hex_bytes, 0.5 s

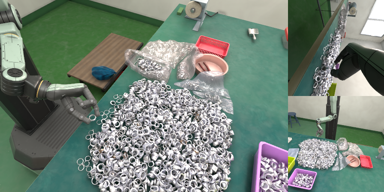R -161 577 380, 64 52 -57, 69 -5 73, 11, tips 19 35 149, 21 76 150, 8 53 81, -14 50 72. Camera 649, 4 77 64, 100 -5 0

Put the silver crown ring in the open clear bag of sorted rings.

5A0C128BD86F957900FFF800800800800800800800800800800800800
